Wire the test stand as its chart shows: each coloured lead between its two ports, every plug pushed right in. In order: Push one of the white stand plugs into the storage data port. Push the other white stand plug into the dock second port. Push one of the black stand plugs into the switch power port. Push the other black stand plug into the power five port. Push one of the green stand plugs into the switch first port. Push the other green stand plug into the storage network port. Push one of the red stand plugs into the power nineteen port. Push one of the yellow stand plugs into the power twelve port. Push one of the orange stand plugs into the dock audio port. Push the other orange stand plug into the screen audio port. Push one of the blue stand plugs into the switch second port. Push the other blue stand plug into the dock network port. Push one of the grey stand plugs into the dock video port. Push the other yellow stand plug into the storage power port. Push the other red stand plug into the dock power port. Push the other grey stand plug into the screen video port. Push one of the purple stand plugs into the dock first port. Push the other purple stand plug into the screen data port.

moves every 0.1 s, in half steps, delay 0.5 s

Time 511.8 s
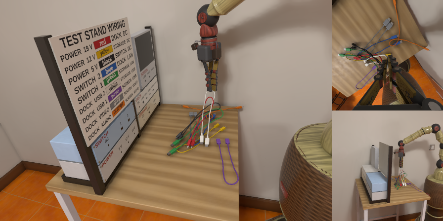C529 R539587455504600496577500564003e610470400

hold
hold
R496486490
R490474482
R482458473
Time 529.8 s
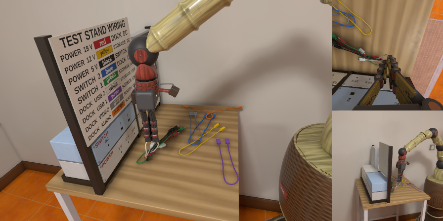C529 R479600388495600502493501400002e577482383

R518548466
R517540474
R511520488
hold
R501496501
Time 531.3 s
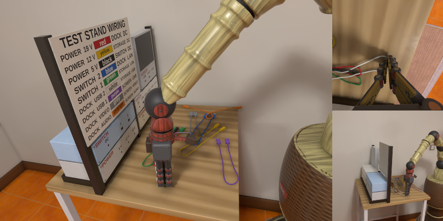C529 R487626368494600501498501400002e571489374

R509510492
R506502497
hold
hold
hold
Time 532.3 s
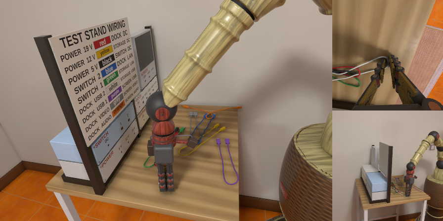C529 R488629367495600500499500400014e570490374

R504436553499540499497
R501438577499556499500
R502442592499570496500
R504456598499576496500
R503468599500578497500
R503484599500580497500
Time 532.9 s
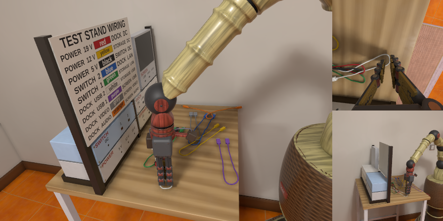C529 R488622369495600501491500400014e574487375

R503494599500580497500
R504502601500578497500
R503502602499578499500
R505502605499576499500
R505504605500572500500
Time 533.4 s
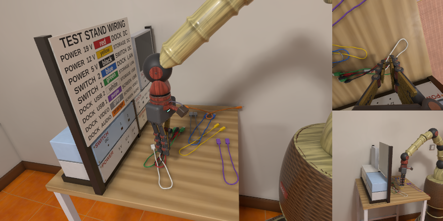C529 R488609394498600501431499428011e578483386

R504510598500564500500
R504520585500552500500
R502532562500534500500
R502540538501520501500
R503538516
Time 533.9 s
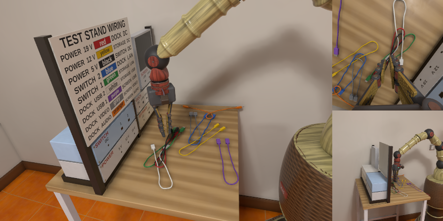C529 R489610421501600500401501490011e575486398

R503528503
R501512499
hold
hold
R503498497
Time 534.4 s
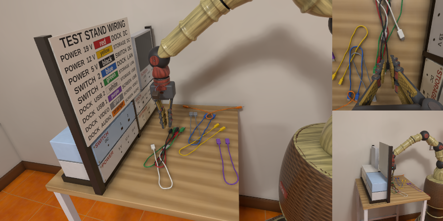C529 R490618438500600499403501525011e571491406

hold
R502502496
R500504494
R499506493
R499506493
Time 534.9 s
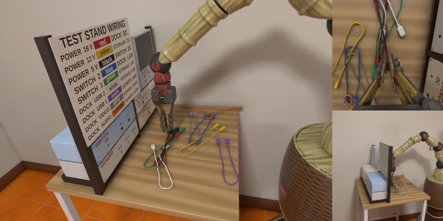C529 R490621438500600500403500525011e570492406

R500508494
R502508493
R502506493500498500500
R500506492
R499506493
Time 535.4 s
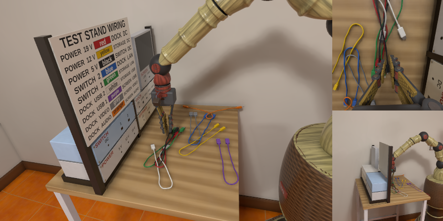C529 R489623437500600500403500525011e570493405

R500506494
R501504499
R503502500
R501502499
R501502499
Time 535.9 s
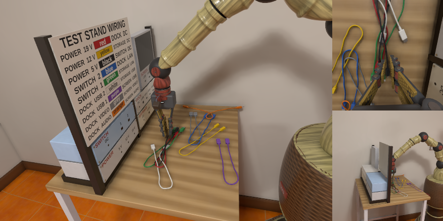C529 R489625435500600500403500524011e568494405

R501502499
R500502500
R501502499
R503504500
R503504500
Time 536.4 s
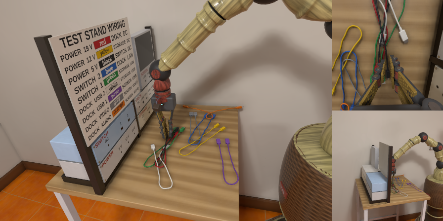C529 R489627435500600500403500524011e568495405

hold
hold
R501498499501500501489
hold
hold
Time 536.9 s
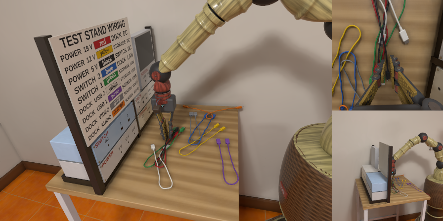C529 R489629435500600500403500524011e567495405

hold
hold
hold
hold
hold
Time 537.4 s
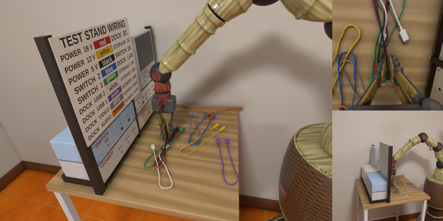C529 R489629435500600500403500524010e567495405

hold
hold
hold
hold
R503496497
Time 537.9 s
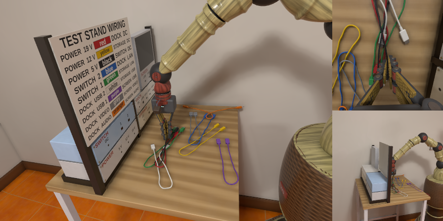C529 R489629435500600500403500524002e567495405

hold
hold
R501498499
hold
hold
hold
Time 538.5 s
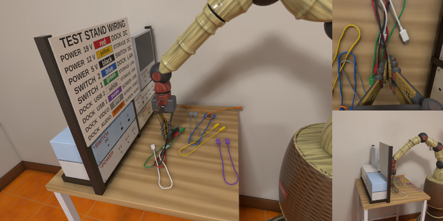C529 R489629435500600500403500524002e567495405

hold
R496490501500494500500
R487486501500488500500
R479486503500482500500
R473490503500476500500
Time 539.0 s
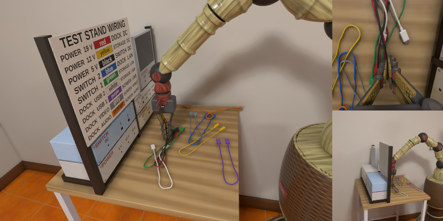C529 R489629435500600500403500524002e567495405

R470494503500472500500
R472496501500472500500
R474502501500476500500
R477502499501480501500
R483506499501486501500
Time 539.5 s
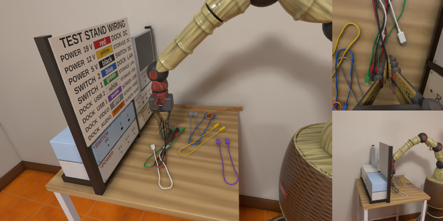C529 R485627435500600500401500512002e565497406

R489504499501490501512
R494502500500494500500
hold
hold
hold
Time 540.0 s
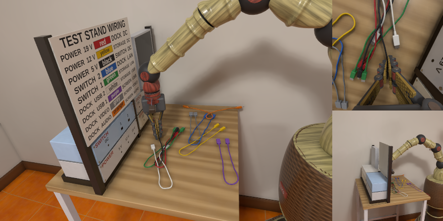C529 R478628436500600500400500492002e561501406

hold
hold
hold
R506476500500500500503
R514454504500502500500
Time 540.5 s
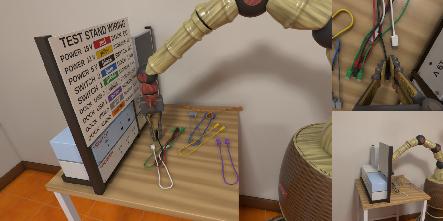C529 R477629436500600500401500489014e560502406

R536438511500516500500
R561438518500532500500
R578446524499544501500
R582460526500548500500
R570490521499542499500
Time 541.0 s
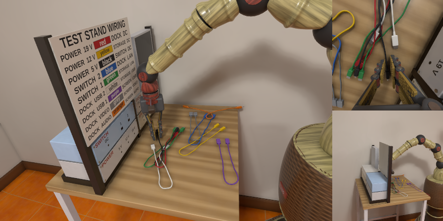C529 R478625436500600500401500490014e562499406

R550516514499532499500
R528532507500518497500
R510530502
R501514499
R501502499500500500500
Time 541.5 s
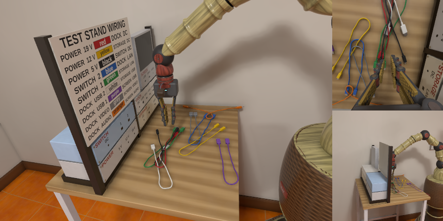C529 R496614442499600500403499524017e576488406

hold
hold
R501498499
R501502499
R503506500
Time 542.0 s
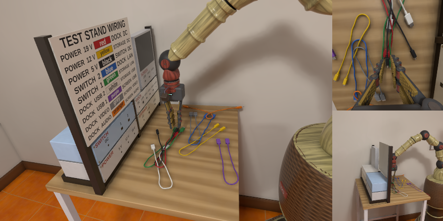C529 R499621443500600500405500532017e576489407

R504508502
R504510502
R503510500
R504508499501500501500
R501506499
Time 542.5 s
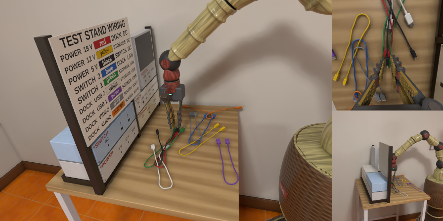C529 R499621443500600500405500532017e576489407

R503506497
R501506499
R501504499
R501502499
R501504499
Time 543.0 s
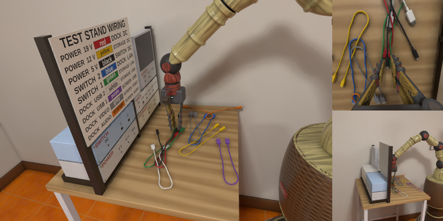C529 R499624443500600500405500532017e575490408

R503504500500500500483
R501496499
hold
hold
hold
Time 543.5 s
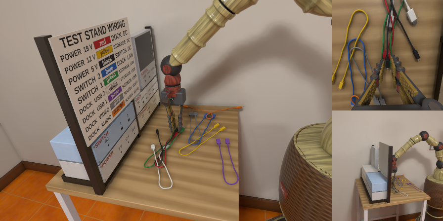C529 R499626443500600500405499532017e574491408

hold
hold
hold
R506484495500504500500
R512472489500510500500
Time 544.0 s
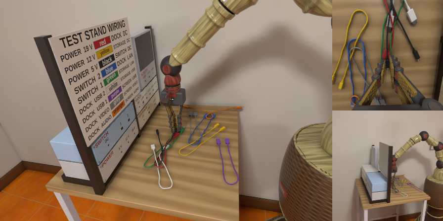C529 R499626443500600500405500532011e574491408

R521464479500518500500
R532466466500524500500
R541472450500534500500
R547480439500542500500
R545488430499548499500
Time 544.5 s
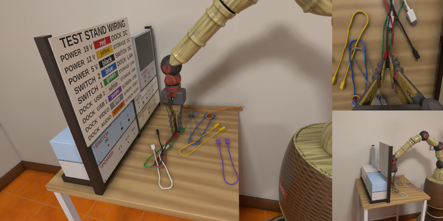C529 R500624442500600500406500535010e576489407

R538494426499552499500
R529500421497554500500
R520504418497554500500
R516508419497552500500
R510514421497548500500
